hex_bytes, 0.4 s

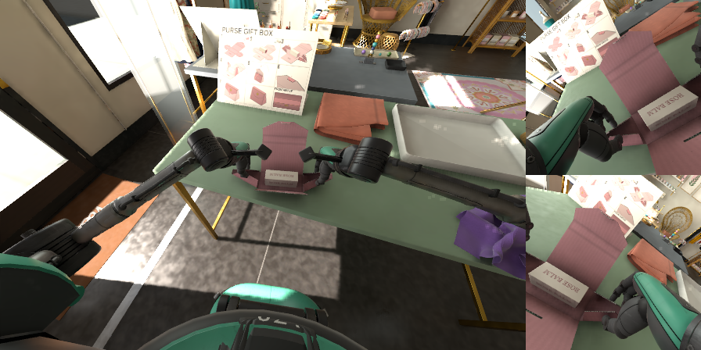R 156 419 316, -10 99 4, 11 -3 99, 16, tips 15 22 124, 16 64 123, 6 44 66, -9 40 59, -21 39 53. L -58 422 339, 11 99 0, -12 2 -99, 7, tips 16 -31 122, 16 -62 123, 7 -44 68, -10 -40 60, -21 -40 54. Base. Camera 1268, -2 80 60, 100 2 0

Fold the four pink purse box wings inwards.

7FA80280C80380E7FFDEC7F67BB8177EB84382780180C7F97F281B7FA7F78197F284F7FE7CD80E803802E357F08538217EF7B881F8008007F37F57F57FC7FC7F37F3800800800
